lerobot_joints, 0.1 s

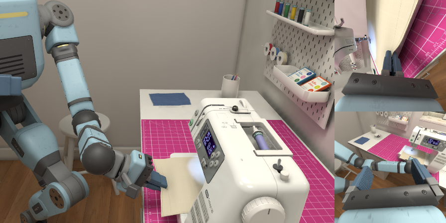R joints 38 36 -28 131 -100 55 -23, 474 -99 1066, 28 93 -21, 94 -23 26, 94. L joints 38 -10 -29 72 -49 -91 159, 745 113 819, 60 65 -47, -31 -35 -88, 2. Torso joints 187. Camera 1145 -382 1334, -56 70 -44, 77 64 5
{"right_j1.pos": 38.1, "right_j2.pos": 36.3, "right_j3.pos": -27.9, "right_j4.pos": 131.2, "right_j5.pos": -99.9, "right_j6.pos": 54.5, "right_j7.pos": -23.5, "right_grip.pos": 100, "left_j1.pos": 37.9, "left_j2.pos": -9.6, "left_j3.pos": -29.3, "left_j4.pos": 71.9, "left_j5.pos": -49.2, "left_j6.pos": -90.8, "left_j7.pos": 158.9, "left_grip.pos": 2, "t1.pos": 186.9}

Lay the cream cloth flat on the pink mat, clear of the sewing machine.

{"right_j1.pos": 37.9, "right_j2.pos": 36.3, "right_j3.pos": -28.0, "right_j4.pos": 131.2, "right_j5.pos": -100.0, "right_j6.pos": 54.4, "right_j7.pos": -23.6, "right_grip.pos": 100, "left_j1.pos": 36.8, "left_j2.pos": -10.5, "left_j3.pos": -31.3, "left_j4.pos": 74.0, "left_j5.pos": -49.8, "left_j6.pos": -93.4, "left_j7.pos": 159.0, "left_grip.pos": 0, "t1.pos": 188.2}
